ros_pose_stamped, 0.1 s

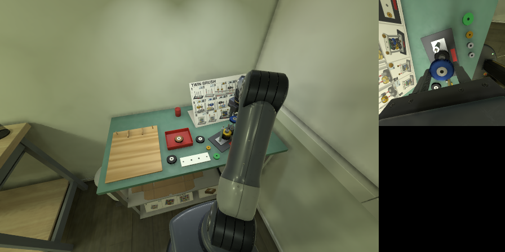R 523 -288 979, 0 0 -100, -94 -33 0, 56. Base. Head -16 46. Camera 19 130 1543, 67 -19 -72, -28 -96 0
pose: {position: {x: 0.5234, y: -0.2878, z: 0.9793}, orientation: {x: -0.816, y: 0.578, z: 0.001, w: 0.001}}
gripper: {position: 0.0565}
base: {forward: 0.0000, left: 0.0000, turn_left: 0.000}
head: {pan: -0.279, tilt: 0.802}

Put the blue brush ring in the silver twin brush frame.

pose: {position: {x: 0.5233, y: -0.2878, z: 0.9751}, orientation: {x: -0.816, y: 0.578, z: 0.001, w: 0.001}}
gripper: {position: 0.0486}
head: {pan: -0.282, tilt: 0.801}
